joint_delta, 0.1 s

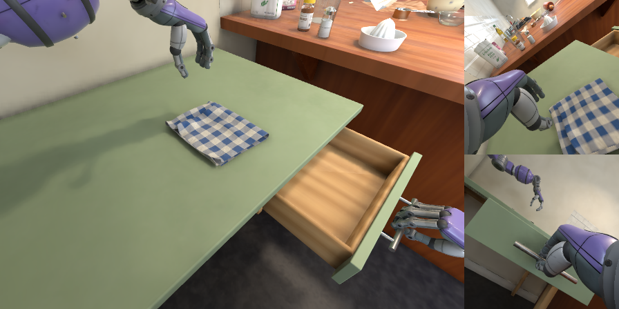R joints 109 86 -122 93 31 54 32, 443 -329 720, 45 55 -71, 45 55 71, 0, tips 15 40 122, 19 52 124, 4 50 124, -13 53 122. L joints 131 39 -78 76 90 -66 -1, 671 139 947, 3 -2 -100, -79 62 -4, 45, tips 15 -17 124, 21 -77 125, 4 -77 125, -13 -78 122. Torso joints 266. Base. Head 6 46. Camera 209 8 1149, 69 7 -72, 10 -100 0

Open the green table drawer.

R501517502501490510509500t504527487i501483492m501493496r501494497 L501501500504499500502501t500500500i500501500m500501500r500500500 E499500
